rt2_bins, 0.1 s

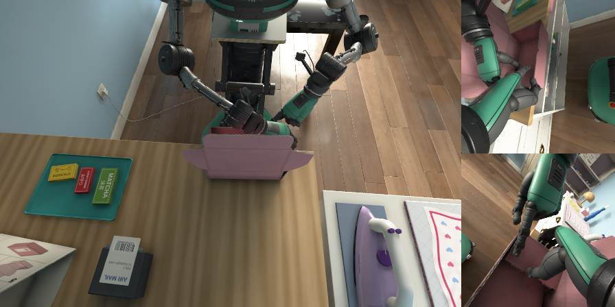R 450 124 872, -1 11 -99, -13 99 11, 62, tips 15 8 125, 21 87 126, 4 84 126, -13 84 121, -27 83 109. L 354 174 882, -12 14 -98, -60 78 18, 0, tips 32 -83 88, 27 -144 97, 5 -40 64, -10 -38 59, -21 -38 54. Base. Camera 861 28 1551, -47 -6 -88, -10 99 -2

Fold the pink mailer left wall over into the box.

0 128 128 127 132 129 128 96 128 129 128 128 128 128 128 128 128 128 130 128 128 126 128 127 133 133 130 130 128 255 128 128 128 128 128 128 128 128 128 128 128 128 128 128 128 128 128 128
